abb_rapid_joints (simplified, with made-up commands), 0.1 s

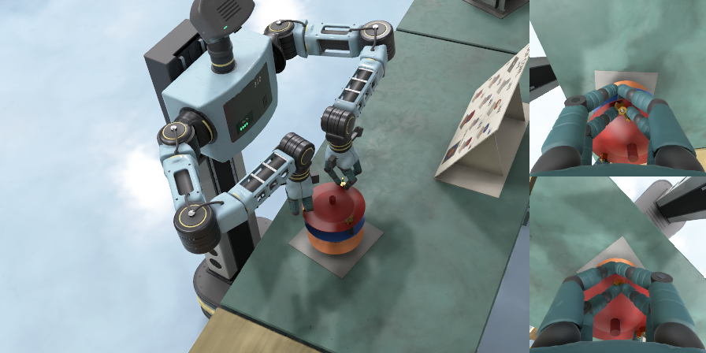R joints 90 47 -87 129 -86 94 125, 342 -127 971, -4 -3 -100, -72 69 1, 0, tips 19 -7 127, 19 2 125, -19 12 130, -19 -3 128. L joints 96 22 -94 108 -86 89 80, 390 22 968, 1 5 -100, 100 -10 1, 0, tips 18 6 130, 19 -7 131, -19 -6 130, -19 20 132. Torso joints 692. Base. Camera 1009 -954 2292, -46 49 -74, 81 57 -13
T_ROB_R: MoveAbsJ [89.9,47.1,-87.5,128.8,-86.5,93.9,125.4], v10, fine, tool0;
T_ROB_R: g_MoveTo 0.0;
T_ROB_R: Set_thumb [18.5,-6.7,127.4];
T_ROB_R: Set_index [18.6,2.4,125.1];
T_ROB_R: Set_middle [-18.6,11.6,129.8];
T_ROB_R: Set_ring [-18.6,-3.1,127.8];
T_ROB_L: MoveAbsJ [96.0,21.8,-94.4,107.5,-86.3,89.1,79.9], v10, fine, tool0;
T_ROB_L: g_MoveTo 0.0;
T_ROB_L: Set_thumb [18.5,6.0,130.4];
T_ROB_L: Set_index [18.6,-7.0,130.6];
T_ROB_L: Set_middle [-18.6,-6.1,129.8];
T_ROB_L: Set_ring [-18.6,20.0,132.0];
Set_torso [691.7];
Set_base [0.0,0.0,0.0];

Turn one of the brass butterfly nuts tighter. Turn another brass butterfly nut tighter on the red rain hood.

T_ROB_R: MoveAbsJ [90.9,46.7,-86.9,128.9,-85.9,95.2,124.3], v40, fine, tool0;
T_ROB_R: Set_thumb [18.5,-11.2,127.4];
T_ROB_R: Set_index [18.6,6.9,124.6];
T_ROB_R: Set_middle [-18.6,0.5,124.8];
T_ROB_R: Set_ring [-18.6,-1.2,124.8];
T_ROB_L: MoveAbsJ [96.0,21.8,-94.4,107.7,-86.1,89.2,80.2], v10, fine, tool0;
T_ROB_L: Set_thumb [18.5,3.9,129.1];
T_ROB_L: Set_index [18.6,-2.9,128.3];
T_ROB_L: Set_middle [-18.6,-5.0,128.8];
T_ROB_L: Set_ring [-18.6,10.3,129.1];
